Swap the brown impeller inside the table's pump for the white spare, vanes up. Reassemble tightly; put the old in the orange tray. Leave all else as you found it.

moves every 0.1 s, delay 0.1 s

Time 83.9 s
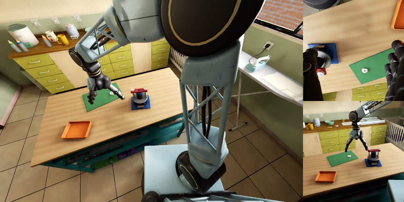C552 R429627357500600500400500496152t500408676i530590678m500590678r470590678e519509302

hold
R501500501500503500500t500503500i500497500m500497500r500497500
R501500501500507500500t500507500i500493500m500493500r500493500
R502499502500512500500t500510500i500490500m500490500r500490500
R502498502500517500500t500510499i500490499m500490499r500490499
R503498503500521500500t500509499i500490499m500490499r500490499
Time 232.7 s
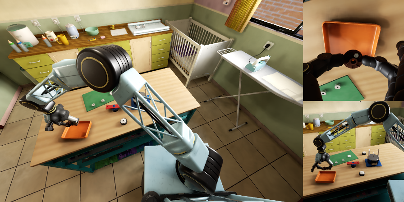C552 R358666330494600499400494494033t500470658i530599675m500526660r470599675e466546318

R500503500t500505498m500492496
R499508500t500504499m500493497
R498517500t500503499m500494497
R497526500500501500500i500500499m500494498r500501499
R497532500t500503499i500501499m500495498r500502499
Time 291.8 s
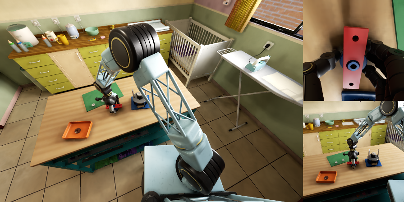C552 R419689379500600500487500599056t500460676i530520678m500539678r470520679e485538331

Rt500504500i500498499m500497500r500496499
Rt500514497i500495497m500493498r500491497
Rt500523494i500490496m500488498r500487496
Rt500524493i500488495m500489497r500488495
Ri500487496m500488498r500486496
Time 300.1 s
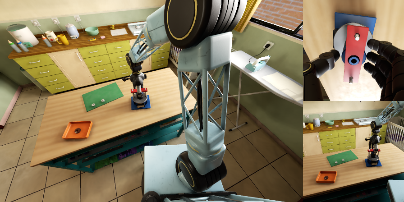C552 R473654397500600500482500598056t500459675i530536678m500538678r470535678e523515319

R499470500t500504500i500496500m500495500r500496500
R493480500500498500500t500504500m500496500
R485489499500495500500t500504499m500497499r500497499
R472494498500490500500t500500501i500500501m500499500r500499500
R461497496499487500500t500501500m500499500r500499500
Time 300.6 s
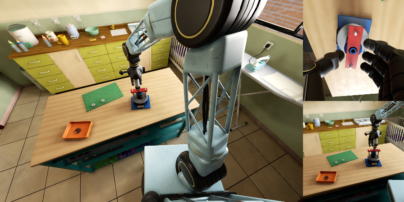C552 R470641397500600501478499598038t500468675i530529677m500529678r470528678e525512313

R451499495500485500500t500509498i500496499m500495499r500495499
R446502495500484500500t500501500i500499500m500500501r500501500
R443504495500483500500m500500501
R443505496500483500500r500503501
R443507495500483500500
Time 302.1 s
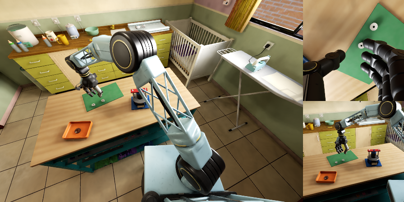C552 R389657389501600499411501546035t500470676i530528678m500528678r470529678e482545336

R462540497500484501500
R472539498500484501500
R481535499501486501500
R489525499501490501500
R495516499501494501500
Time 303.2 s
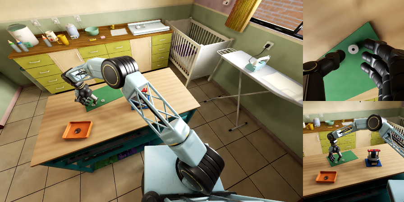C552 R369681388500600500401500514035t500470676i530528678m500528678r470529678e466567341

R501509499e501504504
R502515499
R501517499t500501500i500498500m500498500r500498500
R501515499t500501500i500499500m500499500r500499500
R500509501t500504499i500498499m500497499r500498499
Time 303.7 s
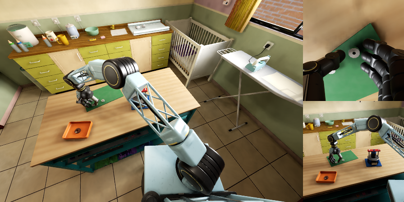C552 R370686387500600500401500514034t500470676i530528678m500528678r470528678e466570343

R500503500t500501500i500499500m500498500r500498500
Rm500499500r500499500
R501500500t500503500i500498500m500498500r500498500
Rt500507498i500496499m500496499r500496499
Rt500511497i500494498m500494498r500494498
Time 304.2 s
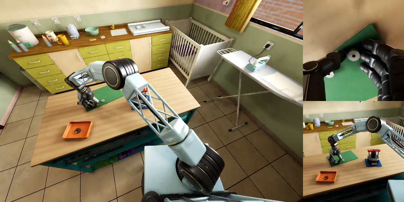C552 R370688387500600500401500514029t500473675i530526678m500525678r470526678e465571343

Ri500494499m500494499r500494499
Rt500507498m500494498
Ri500497500m500492498r500497500
Rt500506499i500497500m500491498
Rr500498500
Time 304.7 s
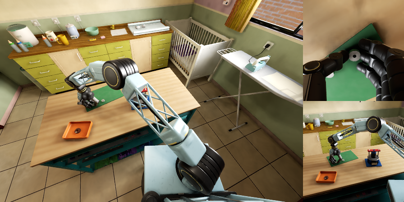C552 R370688387500600500401500514022t500478674i530519677m500524678r470519677e466571343

Rt500507499m500490498
Rt500507498i500498500r500498500
R500496500t500508498m500489498
R500491500m500489497
R500481500i500498500m500488497r500498500
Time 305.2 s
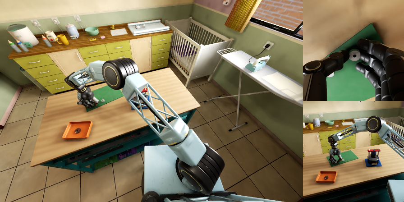C552 R370688387500600500401500514022t500479675i530516677m500524679r470516676e466571343

R502471500500498500500t500508497m500487496
R505460500500494500500
R510454501500490500500
R517450501500485500500
R525451502499481500500
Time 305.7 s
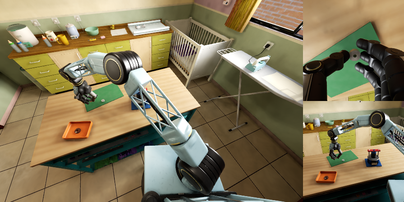C552 R372669388500600501400500503022t500480675i530514677m500524679r470515676e470562341

R534455504499479499500
R541461505500479499500
R546467504500479499500
R549472504499479499500
R551477505499479499500
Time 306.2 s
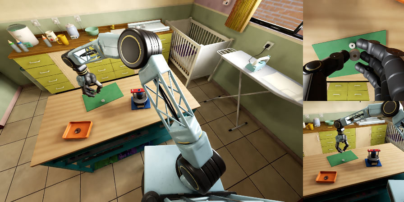C552 R392649390500600501406500466022t500480675i530514677m500524679r470515676e489544341

R553481505499479500500t500508498m500486496r500499500
R555484505499480500500e546477499
R556487506500480499500e545479498
R556491506500479499500e543481496
R555492505499479499500
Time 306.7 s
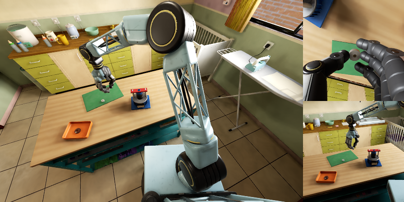C552 R420640392500600501425500434022t500479675i530514676m500524679r470514676e512530339

R556494505499479499500t500509497i500499500m500485496r500499500
R556496506499479499500
R556499506500479499500
R557500506500480499500
R556501505499480499500
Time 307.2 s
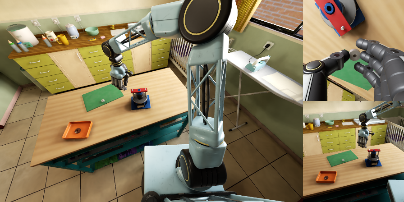C552 R449638395500600501455501411021t500480675i530513676m500524680r470513676e533522335

R554502505499480500500
R547503505500480500500
R539503504500482499500
R527503503500487499500
R517502502499493499500
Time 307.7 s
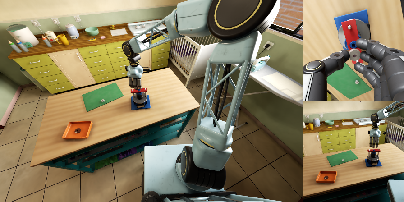C552 R473639397500600500488500401021t500480675i530513676m500524680r470513676e549517329

R509501500500497499500
R503500500
R500500500500500500500i500499500m500484495
hold
hold
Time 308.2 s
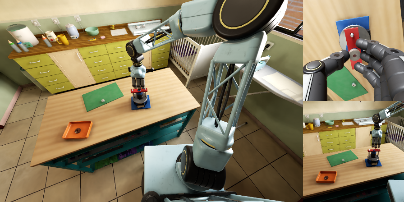C552 R476640398500600500492500400021t500480675i530513676m500524680r470513676e552517328

R506500500
R512500501
R518501502
R520503503
R516505502
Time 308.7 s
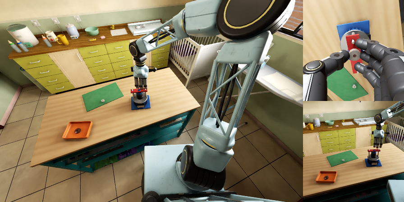C552 R481640398500600500492500400021t500480675i530512676m500524680r470513676e554516327

R512506501
R506506501
R503505500500499500500
R501504500500496500500
R500503500500492500500
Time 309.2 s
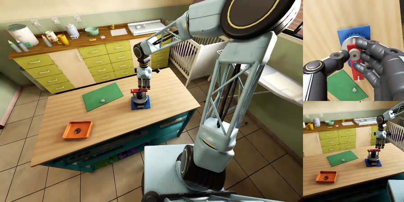C552 R486643399500600500493500400021t500480675i530512676m500524680r470513676e556516327

R500502500500490500500
R500502500500490500500
R500501500500490500500
R500502500500490500500
R500503500500489500500
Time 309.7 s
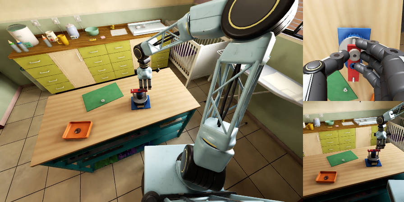C552 R486644399500600500511500401021t500480675i530512676m500524680r470513676e558518329

R500504500500490500500
R500504500500494500500
R500504500
hold
R501502500
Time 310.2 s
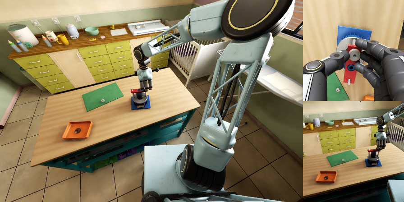C552 R486646399500600500522500402021t500480675i530512676m500524680r470513676e560519331

hold
R500501500
hold
hold
R500501500500505500500
R500501500500512500500
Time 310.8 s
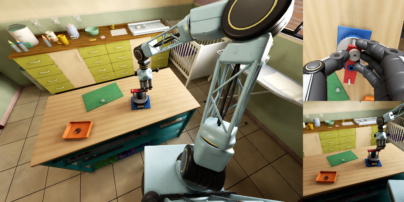C552 R486646399500600500521500402021t500480675i530512676m500524680r470513676e559519331

R500501499500522500500t500508498m500483494
R500501499500531500500
R500501499500541500500
R500501499500547500500
R500500499500549500500
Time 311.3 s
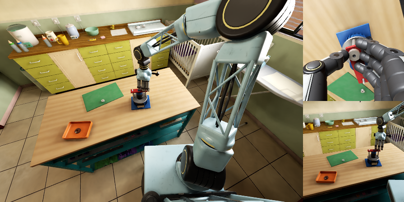C552 R486646399500600500469500405021t500478676i530512676m500523679r470513676e554517328

R500500499500548500500
R500500499500548500500t500511496m500486495
R500501499500548500500
R500500500500547500500
R500500500500547500500
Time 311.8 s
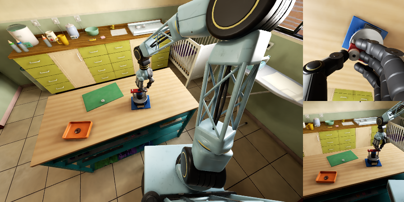C552 R486647398500600500408500462021t500478676i530512676m500523679r470513676e546514323

R500500500500548500500
R500500500500548500500
R499500500500547500500
R499500500501546500500
R500500500501546500500
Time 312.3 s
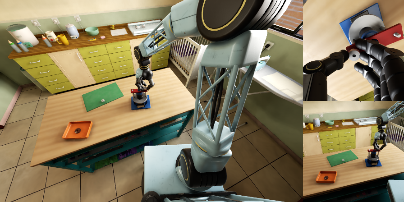C552 R486647398500600500411500545021t500478676i530512676m500523679r470513676e539512319

R500500500500546500500
R500500500500546500500
R500500500500545500500
R500500500500545500500
R500500501500545500500
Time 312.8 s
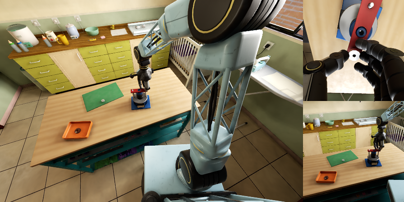C552 R486647398500600500472500596021t500478676i530512676m500523679r470513676e534511316

R500500501500545500500
R500500500500546500500
R500500501501546500500
R500500501501545500500
R501500500500545500500
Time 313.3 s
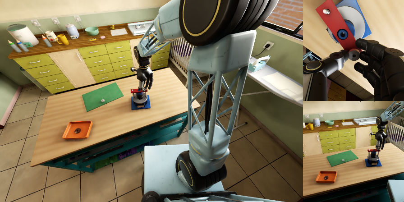C552 R485647398500600500552500586021t500478676i530512676m500523679r470513676e529511314

R501500501500545500500
R501500501500546500500
R501500500500546500500
R501500500500545500500
R501500500500545500500
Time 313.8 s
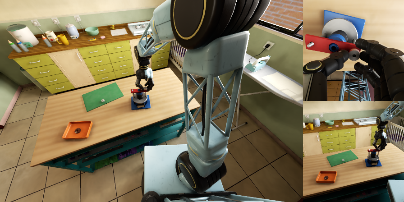C552 R485647398500600500598500520021t500478676i530512676m500523679r470513676e524511312

R501500500500545500500e495500497
R501500500500545500500
R501500500500546500500
R501500499500546500500
R501500499500544500500
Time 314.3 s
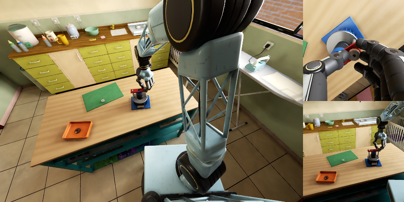C552 R485647399500600500582500442021t500478676i530512676m500523679r470513676e520511310

R501500499500535500500
R501500499500525500500
R501500499500513500500
hold
hold
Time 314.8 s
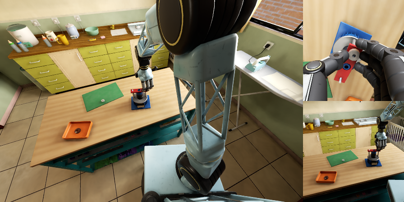C552 R485647399500600500546501411021t500478676i530512676m500523679r470513676e517511308

Rt500508497m500489497
R500500499499497499500t500503499m500496499
R500500499499494499500t500499500m500501500
R500501500500491500500i500501500r500501500
R500501499500483500500t500499500i500502500m500501500r500502500
R500501499500475500500m500501500
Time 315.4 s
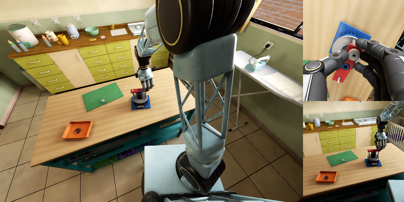C552 R486647399500600500552500415024t500477676i530512676m500524679r470513676e517511309

R500500500500465500500t500497500i500504500m500503500r500504500
R501499500500458500500t500493500i500510501m500506500r500509501
R500499500500454500500t500493499i500511501m500504499r500510501
R500500500500453500500t500496499i500509501m500501499r500508501
R500500500500453500500t500499500r500505501
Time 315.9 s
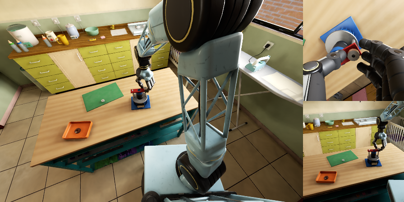C552 R485647399500600500593500463035t500471676i530522677m500529679r470522677e521511310

R501500500500453500500t500501500m500499500
R500500499500453500500m500499500
R500500500500454500500i500501500r500501500
R500500500500454500500
R501500500500453500500
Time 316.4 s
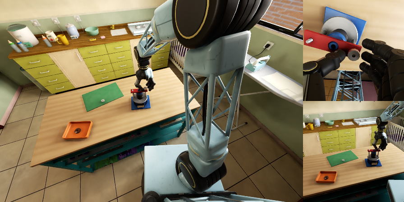C552 R485647398500600500589500545034t500470676i530526678m500528678r470526678e525511312

R501500500500453500500
R500499500500454500500
R500500500500454500500
R500500500499453500500
R501500500499453500500
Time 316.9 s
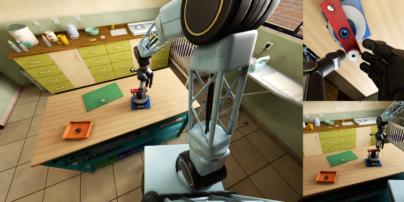C552 R485647398500600500526500597034t500470676i530527678m500527678r470527678e530511314

R501500500500453500500
R501500500500454500500
R500500500500454500500e513502507
R500500500500453500500
R501500500500453500500
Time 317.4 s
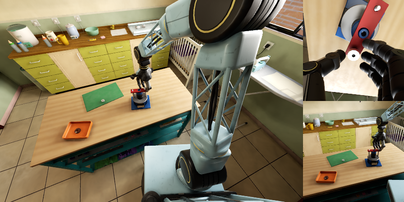C552 R485647398500600500445500583034t500470676i530527678m500527678r470527678e536512317

R501500500500453500500
R500500500500454500500
R500500500500454499500
R500500500500453499500
R500500501500453500500
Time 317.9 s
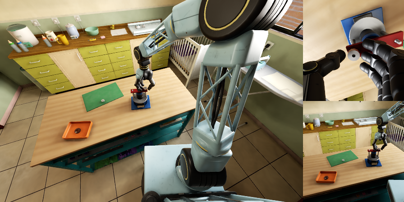C552 R486647398500600500401500514034t500470676i530527678m500527678r470527678e541513320

R500500501500454500500
R500500500500453500500
R500500500500452500500
R500500500500451500500
R500500500500451500500
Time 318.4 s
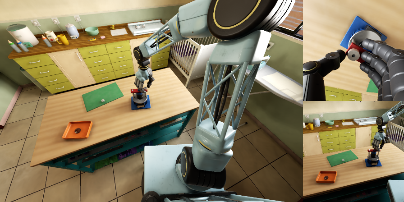C552 R486647399500600500425500434034t500470676i530527678m500527678r470527678e548514324

R500500500500451500500e519508513
R500500500500452500500
R500500500500452500500
R500500500500451499500
R500500500500450499500
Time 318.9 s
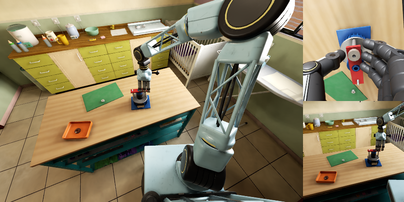C552 R485647399500600500503500400034t500470676i530527678m500527678r470527678e557518330

R500500500500456500500t500504500i500497500m500497500r500497500
R500500499500467500500t500505500i500496500m500495500r500495500e519512513
R500500500500480500500t500505500m500495500
Rt500505500i500496500m500495500r500495500
Rt500501500i500501500m500499500r500499500
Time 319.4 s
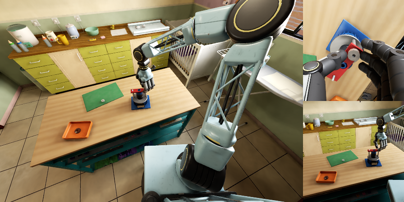C552 R485647399500600500566500424026t500474676i530524678m500524678r470523678e567524336

Rt500504498i500499499m500498499r500499499
Rt500508497i500497499m500496498r500497499
R499500500500505500500t500511496i500495499m500494498r500496498
R500500499500514500500t500509497
R500500499500527500500t500510497i500496499m500492498r500496499
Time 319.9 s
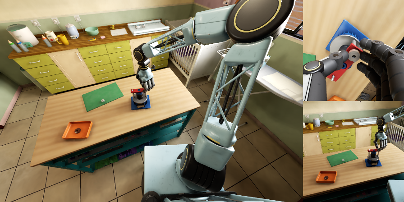C552 R485647399500600500565500424022t500478675i530520677m500523678r470519677e566524336

R500500499500540500500m500491498
R500500499500548500500
R500500498500551501500m500490498
R500499498500551501500i500499500r500499500
R500499499500550500500
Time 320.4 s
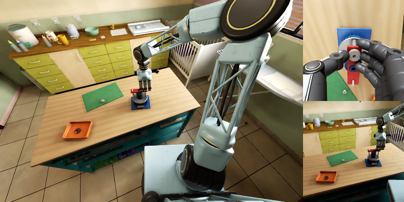C552 R486647399500600500501500400021t500479675i530517676m500523678r470515676e558519330

R499500499500549500500t500508497m500491497
R499500499500549500500t500507498i500501501r500501501
R499500499500549500500t500506498m500493498r500502501
R499500499500549500500t500506498i500502501
R499500499501549500500t500505498m500494498
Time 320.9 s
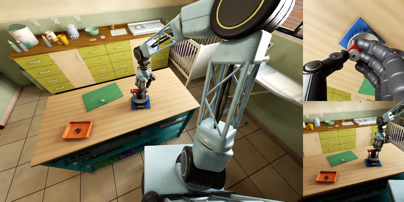C552 R486647398500600500423500436022t500478675i530517677m500523678r470516677e549515325

R499500500501549500500r500502500
R499500500500548500500i500501500
R499500500500547501500r500501500
R500500500500547500500t500508498i500499500m500493498r500499500
R500500500500547500500t500509497r500498500
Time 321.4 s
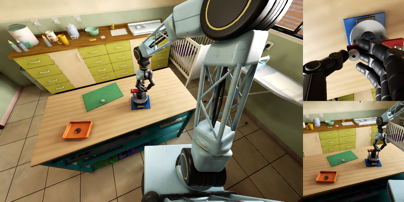C552 R486647398500600500401500517022t500477675i530518677m500522678r470518677e541513320

R500500500500546500500t500509497m500492498
R500499500501546500500t500508498
R500500500500546500500t500506498m500493498
R500500501500546500500t500505498i500501500m500494498r500501500
R500500501500546500500t500503499i500502500r500502500
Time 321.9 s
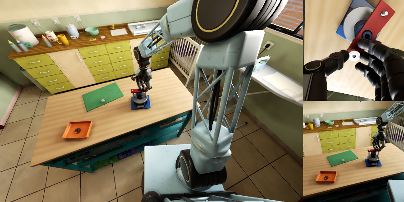C552 R486647398500600500447500585022t500478675i530517677m500523678r470516677e536512317

R500500500500547500500t500503499m500495498
R500500500500547500500m500494498
R500500500501546500500t500505498m500493498e494499496
R500500500501546500500t500507498i500498500m500492498r500499500
R501500500500546500500t500508498r500498500
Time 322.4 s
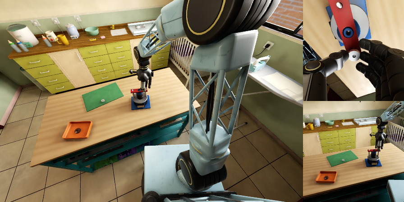C552 R485647398500600500527500596022t500478675i530519677m500523678r470518677e531511315

R500500500500546500500
R501500500500546500500m500491498
R501500500500547500500t500506498m500492498
R501500500500547500500t500503499i500501500m500494498r500501500
R501500500500546500500t500502500i500502501m500494499r500502501
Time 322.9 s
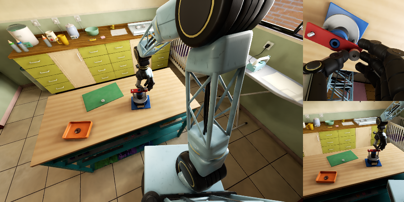C552 R485647398500600500590500544022t500479676i530517677m500523679r470516677e526511313

R501500499500546500500t500501500m500495499r500503501
R501500499500546500500i500502501
R500500499500546500500i500502500m500496499
R500501500500546500500t500502499m500497499
R500501500500546500500
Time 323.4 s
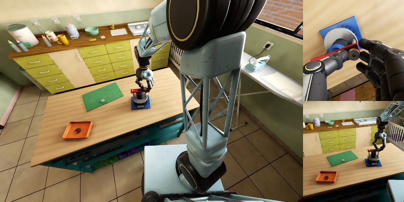C552 R485647398500600500593500463023t500477676i530519678m500523679r470518678e521511310

R500500500500542500500t500501499m500498499
R500500500500532500500t500500501i500499500m500499500
R500500500500520500500t500499500i500500501m500501500
R500500500500509500500i500501500r500501500
Rt500499500m500501500r500502500
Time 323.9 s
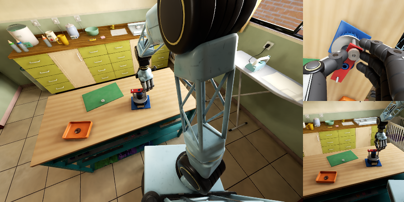C552 R485647398500600500552500415024t500476677i530520678m500523679r470519678e517511309

Rt500499500i500502500m500501500r500502500
Rt500495500i500505500m500504500r500505500
R500500500500499500500i500506500m500505499r500506500
R500500500500492500500m500503499r500506500
R501500500500482500500m500500499
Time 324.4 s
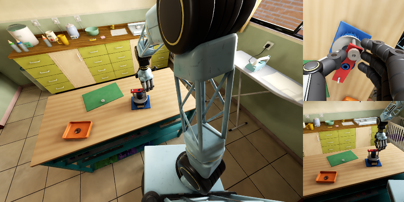C552 R485647399500600500551500414032t500472677i530525678m500527679r470523678e517511309

R501499500500469500500m500499500
R501499500500459500500t500500499
R500499500500454500500
R500500500500453500500
R500500500500453500500
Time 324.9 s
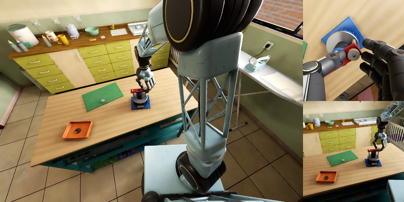C552 R485647398500600500589500455033t500471676i530527678m500527678r470527678e521511310

R500500500500454500500
R500499500500454500500
R500500499500453500500
R501500499500453500500
R501500500500453500500
